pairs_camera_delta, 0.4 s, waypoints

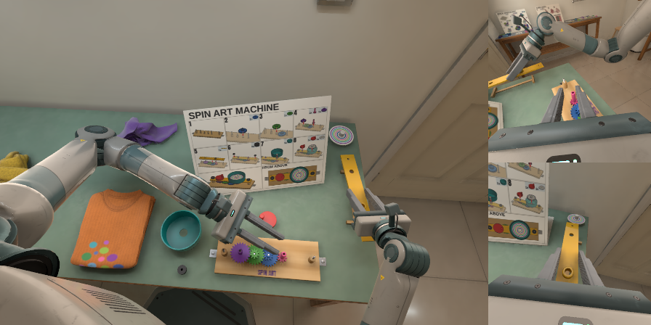R 349 95 824, -2 -44 90, 100 -4 0, 43. L 84 215 716, 81 55 20, -41 78 -46, 30. Base. Camera 832, -2 -51 -86

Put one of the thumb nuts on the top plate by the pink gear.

R: position x=-80 y=+44 z=-83 rotation rx=-0.8 ry=-14.3 rz=-24.2 grip=-10 | L: position x=-23 y=-159 z=-19 rotation rx=+1.0 ry=-7.9 rz=-9.6 grip=+3 | base forward=+0 left=+0 turn_left=+0.0
